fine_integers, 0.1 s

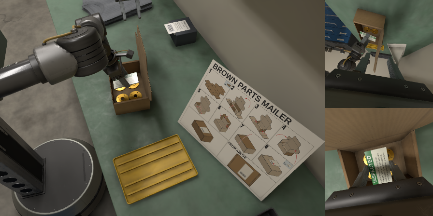R 531 40 93, 34 -1 -94, -1 -100 0, 57. L 605 235 245, -1 -79 -61, 100 0 0, 50. Base. Camera 520 -661 899, 13 54 -83, 97 -23 0
53121,3961,9251,30889,-76,5425,5691,60550,23502,24529,16791,16751,-8267,5002,0,0,0

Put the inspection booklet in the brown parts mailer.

53159,4071,4930,30929,-68,5490,4711,60618,23379,24557,16798,16758,-8269,5002,1,0,1
